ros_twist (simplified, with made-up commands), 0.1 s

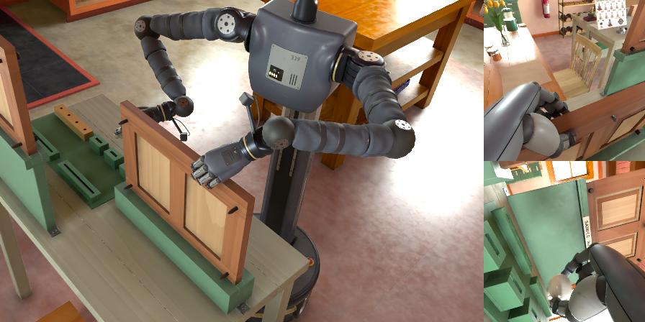R 390 -435 129, 30 -72 -63, 87 -6 49, 21, tips 15 22 124, 15 71 125, 6 45 63, -10 43 56, -22 42 51. L 618 33 381, -21 -54 -81, -93 36 0, 20, tips 15 -29 124, 21 -64 125, 4 -63 125, -12 -61 121, -28 -61 110. Base. Camera 1399 510 1194, -69 -33 -65, -51 86 10

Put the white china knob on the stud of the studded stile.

right_twist: {linear: {x: 0.086, y: 0.176, z: 0.080}, angular: {x: -0.52, y: 0.04, z: 0.51}}
right_gripper: {position: 0.006}
right_thumb: {thumb_x: 0.000, thumb_y: 0.000, thumb_z: 0.000}
right_index: {index_x: 0.000, index_y: 0.000, index_z: 0.000}
right_middle: {middle_x: 0.000, middle_y: 0.000, middle_z: 0.000}
right_ring: {ring_x: 0.000, ring_y: 0.000, ring_z: 0.000}
right_little: {little_x: 0.000, little_y: 0.000, little_z: 0.000}
left_twist: {linear: {x: 0.000, y: 0.000, z: 0.000}, angular: {x: 0.00, y: 0.00, z: 0.00}}
left_gripper: {position: 0.004}
left_thumb: {thumb_x: 0.000, thumb_y: 0.000, thumb_z: 0.000}
left_index: {index_x: 0.000, index_y: 0.000, index_z: 0.000}
left_middle: {middle_x: 0.000, middle_y: 0.000, middle_z: 0.000}
left_ring: {ring_x: 0.000, ring_y: 0.000, ring_z: 0.000}
left_little: {little_x: 0.000, little_y: 0.000, little_z: 0.000}
cmd_vel: {linear: {x: 0.000, y: 0.000}, angular: {z: 0.00}}
